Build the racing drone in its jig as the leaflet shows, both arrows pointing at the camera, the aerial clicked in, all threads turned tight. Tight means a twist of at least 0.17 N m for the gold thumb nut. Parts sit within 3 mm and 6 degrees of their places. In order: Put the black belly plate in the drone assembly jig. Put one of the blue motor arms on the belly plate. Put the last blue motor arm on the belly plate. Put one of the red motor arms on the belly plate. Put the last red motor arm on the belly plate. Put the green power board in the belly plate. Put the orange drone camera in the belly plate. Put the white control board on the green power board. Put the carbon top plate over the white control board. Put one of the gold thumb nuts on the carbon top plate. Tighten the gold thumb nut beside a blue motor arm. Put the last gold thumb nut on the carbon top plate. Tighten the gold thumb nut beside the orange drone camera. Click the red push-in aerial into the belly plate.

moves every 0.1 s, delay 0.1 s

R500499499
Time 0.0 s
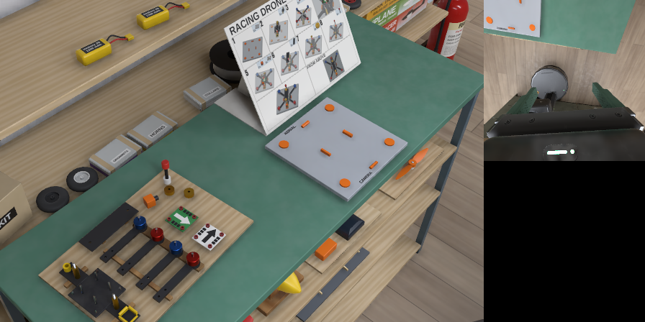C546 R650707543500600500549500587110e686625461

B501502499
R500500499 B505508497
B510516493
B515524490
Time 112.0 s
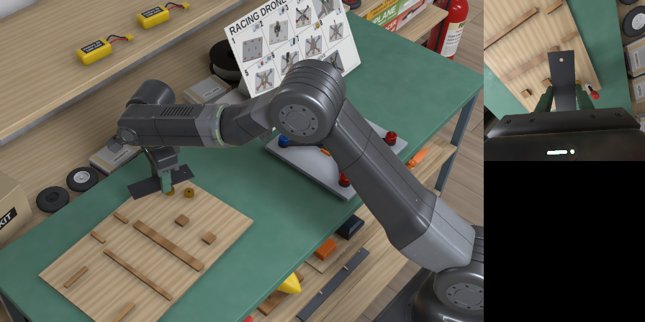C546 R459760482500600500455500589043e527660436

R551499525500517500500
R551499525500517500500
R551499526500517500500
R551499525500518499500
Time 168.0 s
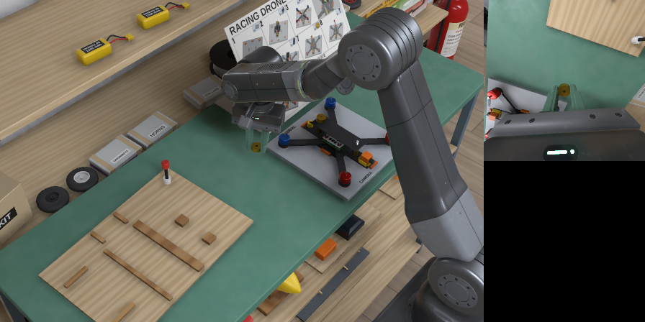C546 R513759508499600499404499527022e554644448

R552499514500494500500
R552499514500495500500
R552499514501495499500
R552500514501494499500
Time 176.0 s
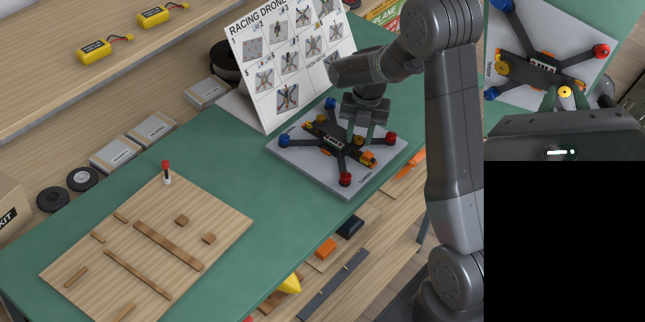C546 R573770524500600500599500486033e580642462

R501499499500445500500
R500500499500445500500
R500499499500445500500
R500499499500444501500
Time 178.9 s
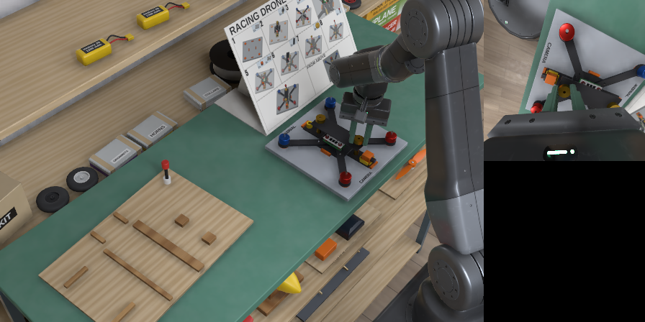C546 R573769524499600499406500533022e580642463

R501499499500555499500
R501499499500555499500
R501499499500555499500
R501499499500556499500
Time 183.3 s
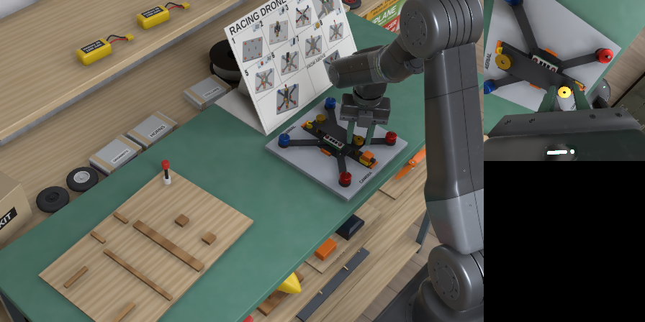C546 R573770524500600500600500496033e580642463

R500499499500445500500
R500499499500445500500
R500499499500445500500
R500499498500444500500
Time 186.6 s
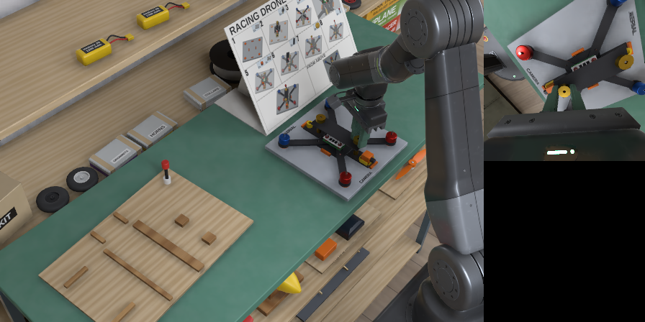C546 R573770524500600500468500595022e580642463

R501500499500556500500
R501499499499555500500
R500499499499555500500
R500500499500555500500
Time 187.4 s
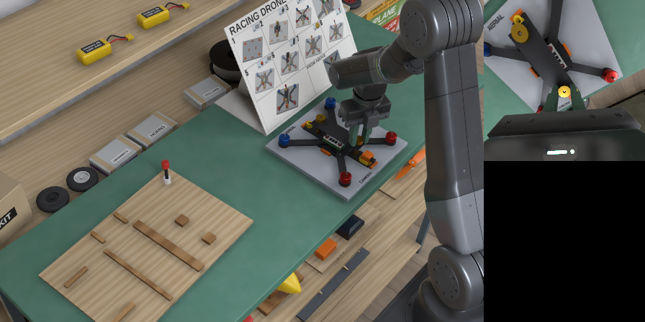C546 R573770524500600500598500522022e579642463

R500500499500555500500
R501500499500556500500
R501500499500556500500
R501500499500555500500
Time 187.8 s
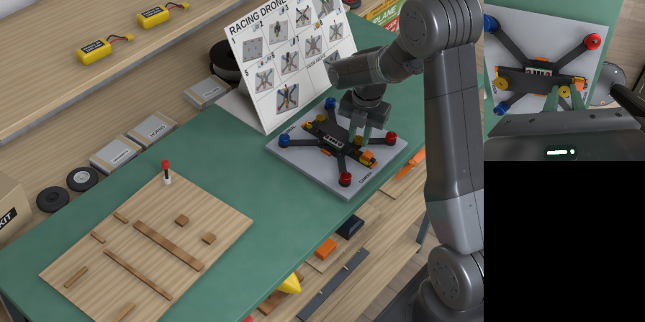C546 R573770524500600500582500443022e579642463

R501500499500555500500
R501500499500555500500
R501500499500556500500
R501500498500556500500
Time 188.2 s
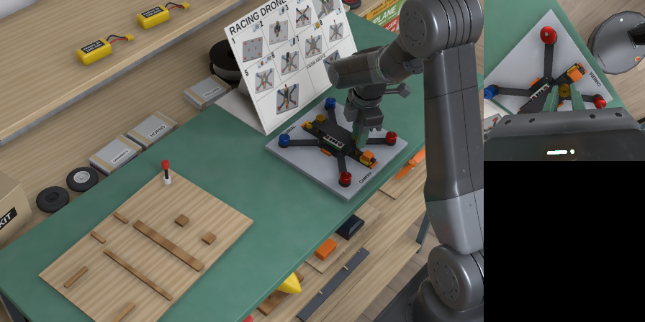C546 R573770524500600499513499401022e579642463

R501500498500555500500
R501500498500550500500
R501500498500542500500
R501500498500528500511
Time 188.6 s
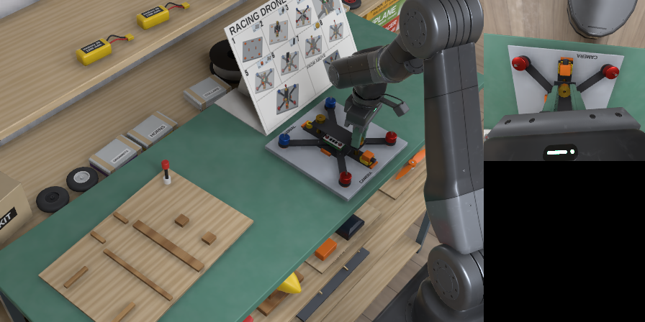C546 R573770524500600499440500420022e580642463

R500500498500513500500
hold
hold
hold
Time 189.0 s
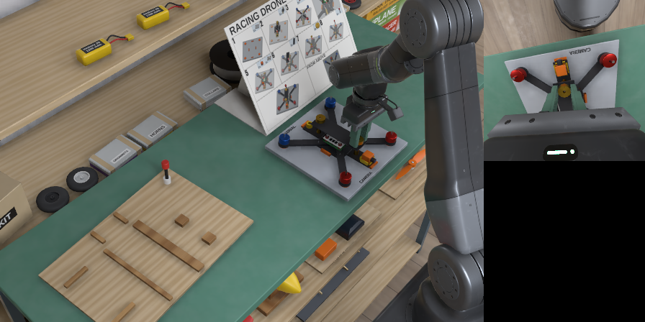C546 R573770524500600499426499433033e580642463

hold
R500499499500492500500
R501499499500479500500
R501499499500465500500
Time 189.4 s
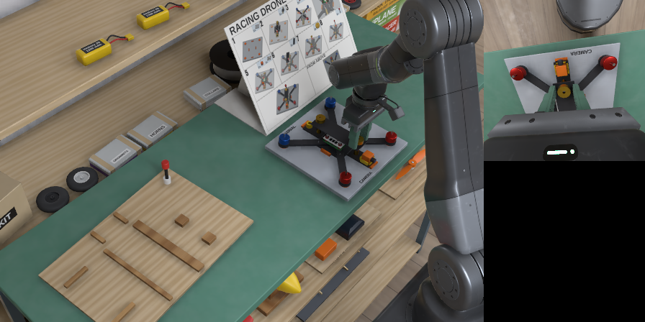C546 R573770524500600499432499426033e579642463

R500499499500453501500
R500499499500447501500
R500499499500445500500
R500499499500445500500
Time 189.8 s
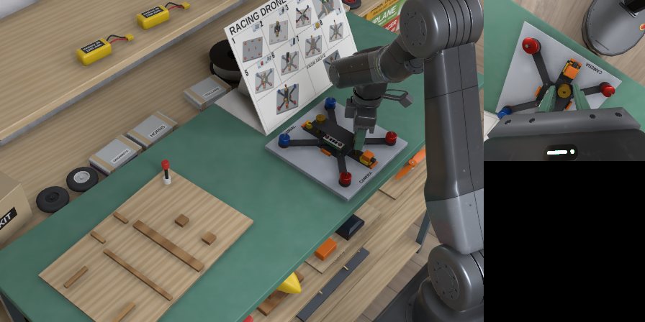C546 R573770524500600499497499400033e580642463

R500499499500445500500
R501499499501445500500
R500499498500444501500
R500499498500444500500
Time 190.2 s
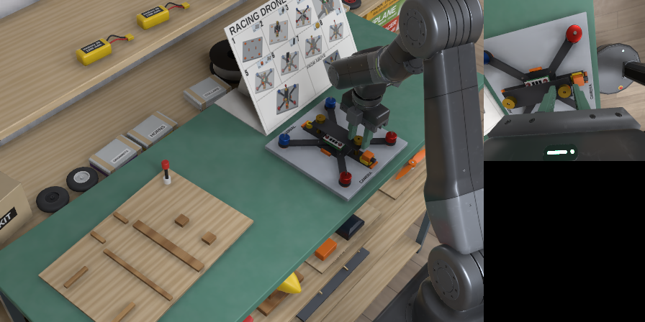C546 R573770524500600500572500430033e579642463

R501499499500445500500
R500499499500445500500
R500500499500445500500
R500500499500445500500
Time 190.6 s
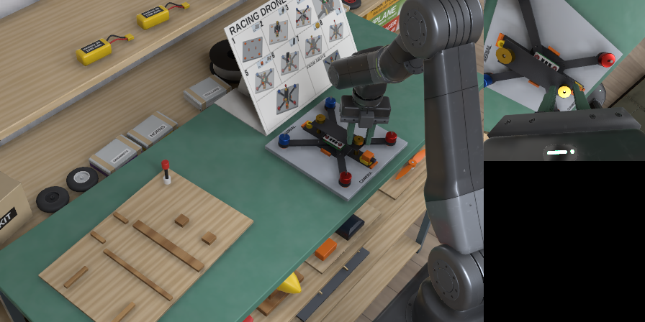C546 R573770524500600500600500506033e579642463

R500499499500445500500
R500499498500444501500
R500499498500444501500
R501499499500445500500
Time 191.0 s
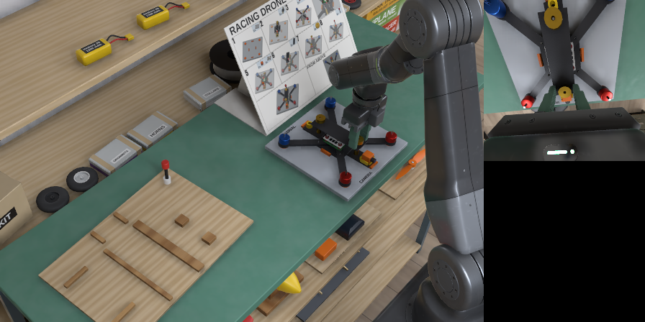C546 R572770524500600500562501578033e579642463

R501499499501445500500
R500499499501445500500
R500499499500445500500
R500499499500445500500
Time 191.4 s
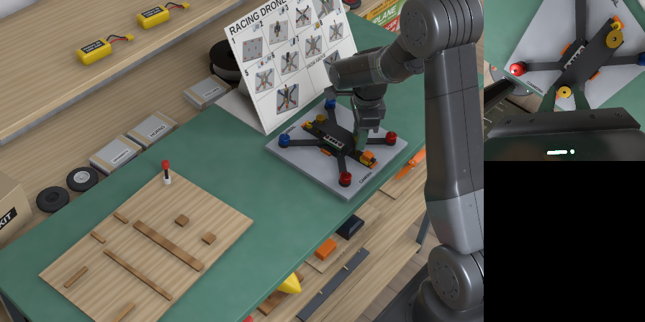C546 R573770524500600500485500599033e580642463

R500499499500445500500
R500499498500444500500
R500499498500444501500
R501499499500450501500
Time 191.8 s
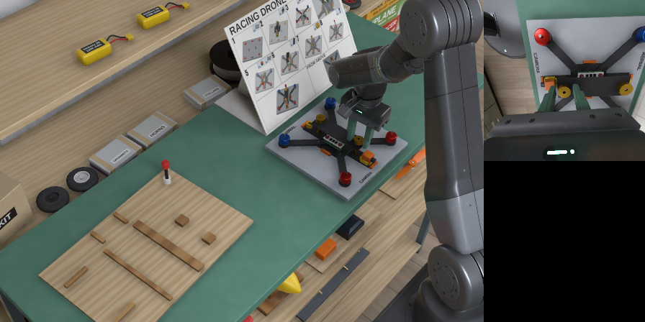C546 R572770524500600499416500555033e579642463

R501499499501459500500
R500500499501472500500
R500499499500487500500
hold
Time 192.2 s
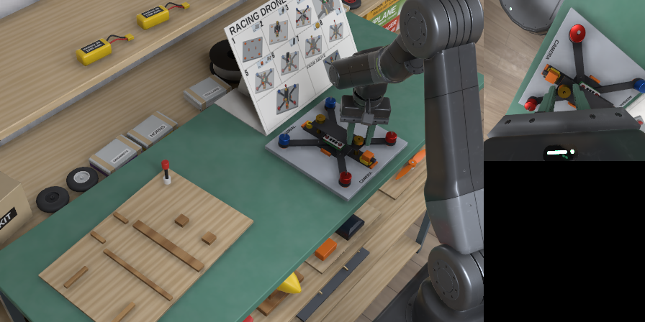C546 R573770524500600500400500505033e580642463

hold
hold
R500500499500500500467
hold
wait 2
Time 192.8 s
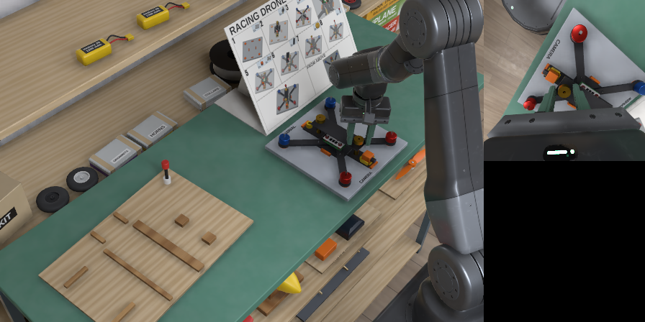C546 R573770524500600499400500504033e580642463

hold
hold
R500499498501508500500
R500499498501521500500
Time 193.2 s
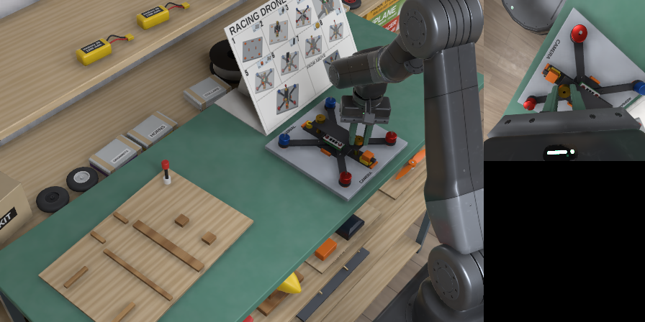C546 R573770524500600499400500505022e580642463

R500499499500535500500
R500499499500547500500
R501499499500553500500
R501499499500555500500
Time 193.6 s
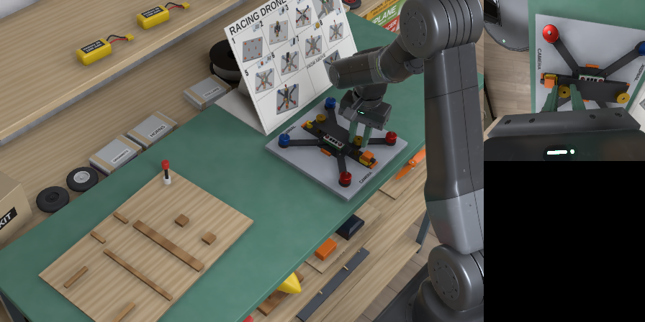C546 R573770524499600499419500559022e580642463

R500499499500555500500
R500499499500555500500
R500499499500556499500
R500499499500556499500
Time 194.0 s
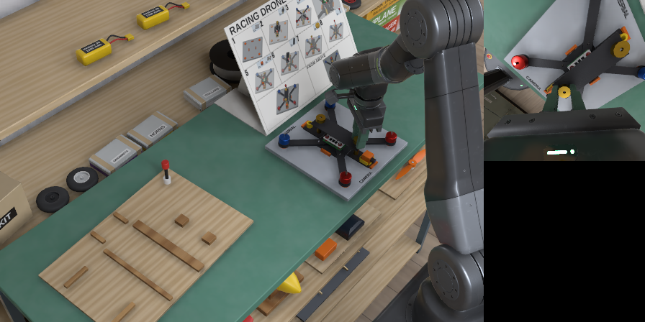C546 R573770524499600500489500599022e580642463

R501499499500555500500
R501499499500555500500
R500499499500555500500
R500499499500555500500
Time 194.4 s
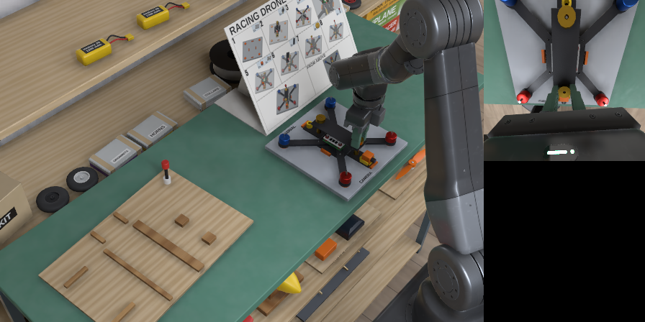C546 R573770524500600500566500575022e580642463

R500499499499556500500
R500499499499556500500
R501499498500555500500
R501499498500555500500
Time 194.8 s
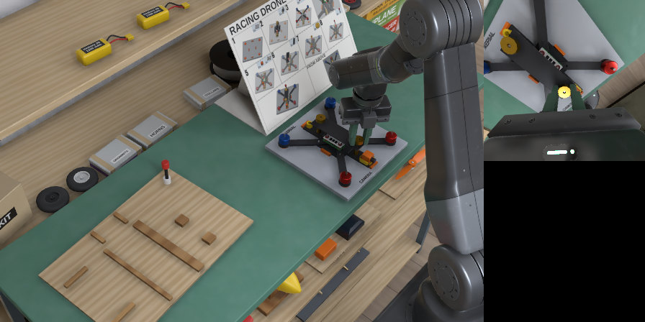C546 R573770524500600500600500501022e579642463

R500499499500556500500
R500499499500556500500
R500499499500555500500
R500499498499555500500
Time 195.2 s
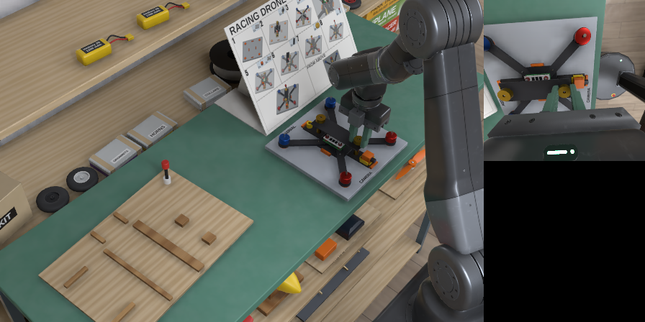C546 R573770524500600500568500427022e579642463

R500499498500555500500
R501500499500556500500
R500499499500556500500
R500499499500555500500
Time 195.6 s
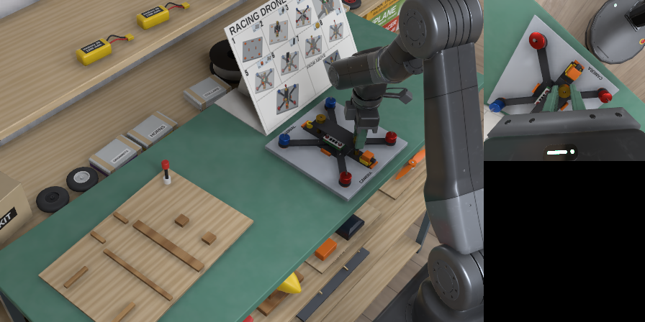C546 R573770524500600499491499400022e579642463

R500499499500550500500
R500499499500542500500
R500499499500528500511
R500499499500512500500
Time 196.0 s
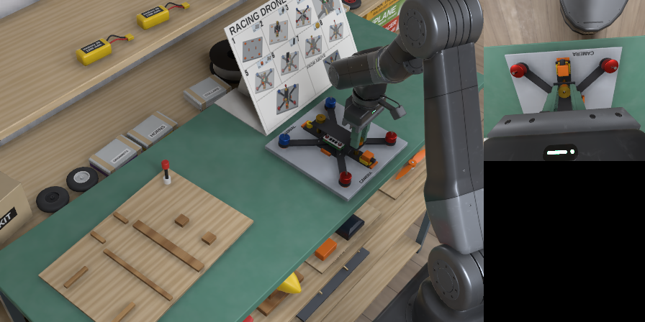C546 R573770524500600499430500428022e579642463

hold
hold
R501499498500493500500
R501499498500480500500
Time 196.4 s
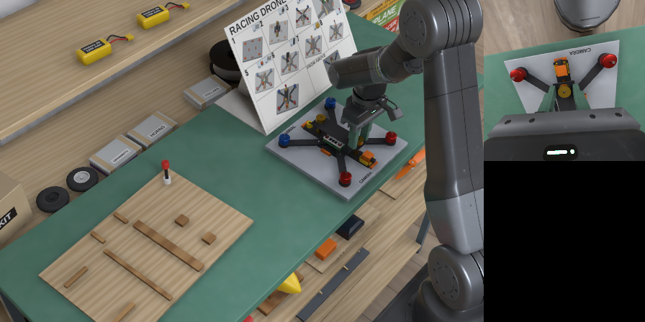C546 R573770524500600499427499431033e579642463

R500499499500465501500
R500500499500453501500
R501500499500447500500
R501499499500445500500
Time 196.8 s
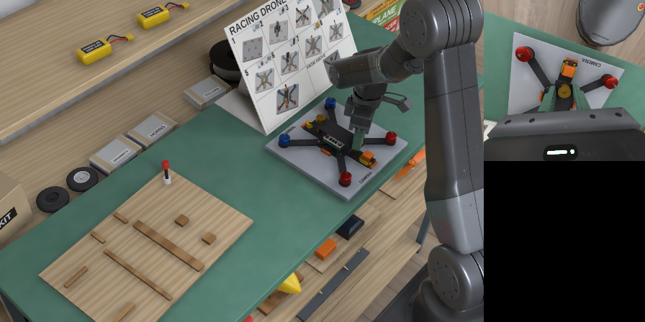C546 R573771524500600499476499403033e580642463

R500499499500444500500
R500499499500444500500
R500499498500445500500
R500499498500445501500
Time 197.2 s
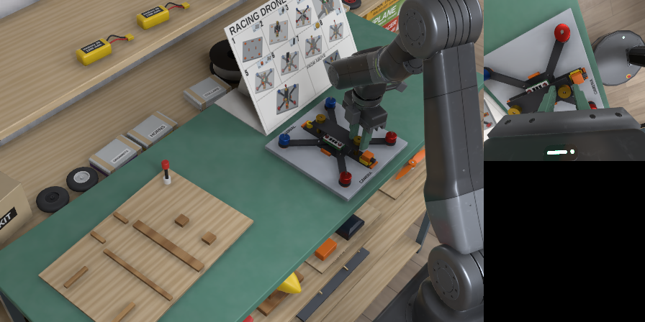C546 R573770524501600499556499417033e579642463

R500499499500445501500
R500499499500445500500
R500499499501445500500
R500499499500445500500
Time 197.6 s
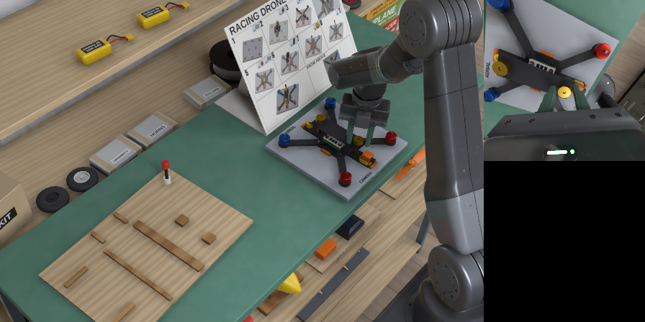C546 R573770524500600499599499485033e579642463

R501499499500444500500
R500500499500444500500
R500499498500445500500
R500499498500445500500
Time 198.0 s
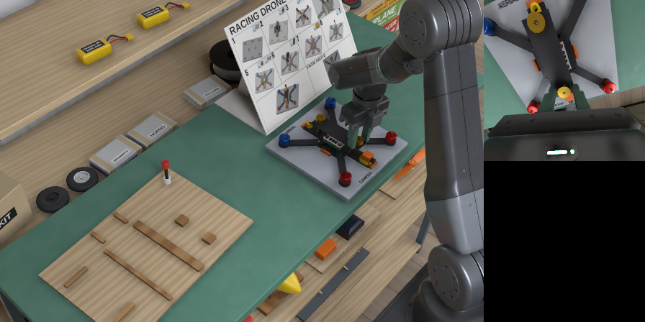C546 R573770524500600500577500563033e579642463

R501499499500445501500
R501499499500445501500
R500499499500445500500
R500499499501444500500
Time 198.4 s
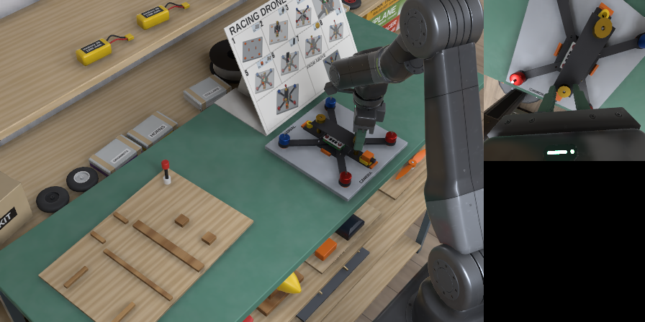C546 R573770524499600499506501600033e580642463

R500500499501444500500
R500499498500445500500
R500499498500445500500
R500499499500445501500
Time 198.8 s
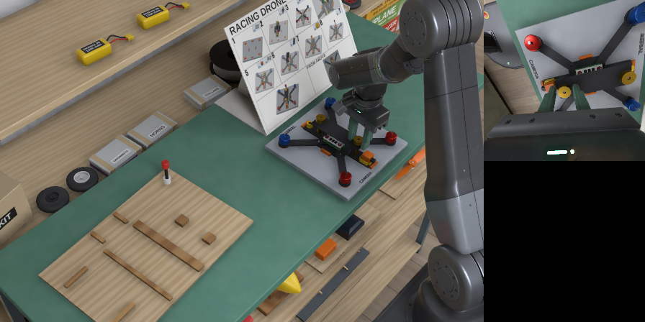C546 R573770524500600499430500571033e579642463

R501499499500450501500
R501499499500458500500
R500499499501472500500
R500499499501488500500
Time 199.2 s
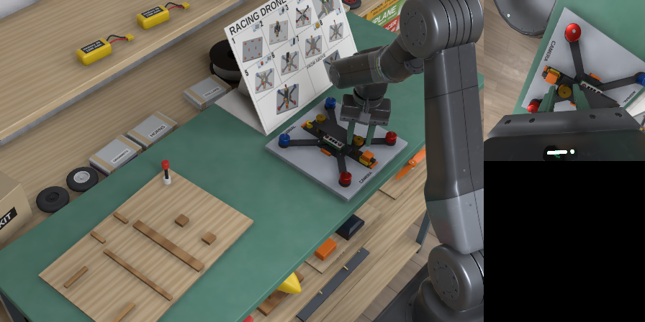C546 R573770524500600499401500510033e580642463

R500499499500497500500
hold
hold
R500499498500501500467
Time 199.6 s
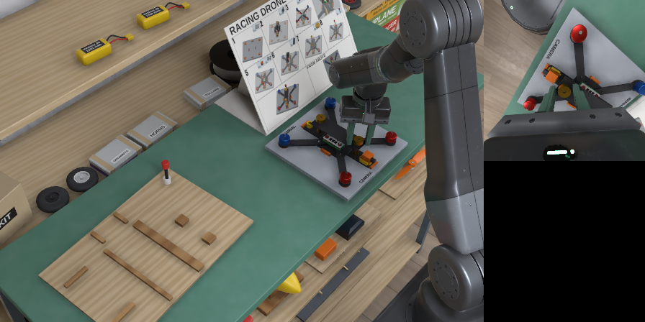C546 R573770524500600499400500504033e580642463

hold
hold
hold
hold
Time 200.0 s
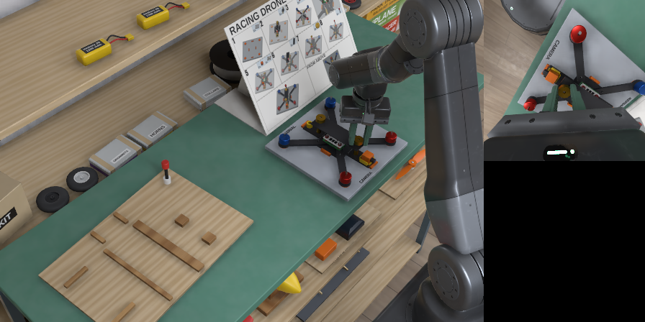C546 R572770524500600499400500505023e580642463

hold
R501500499501510500500
R501500499500530500500
R501500499500544500500
R500500499500548500500
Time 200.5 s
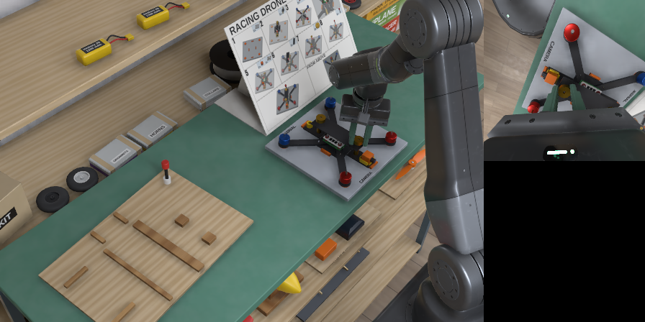C546 R573770524499600499403500525022e580642463

R500500499500548500500
R500499499500548500500
R501499499500548500500
R501499499500548500500
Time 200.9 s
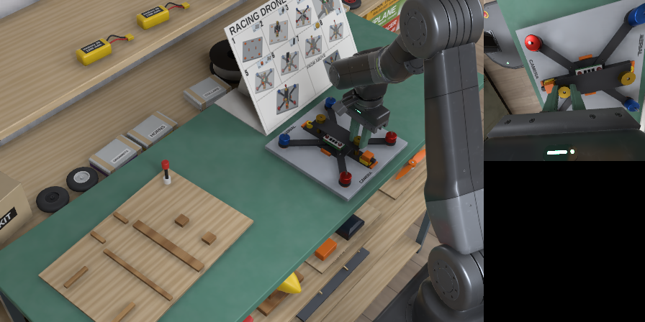C546 R572770524499600500444500583022e580642463

R501499499500549499500
R501499499500549499500
R501499499500548500500
R501499499500548500500
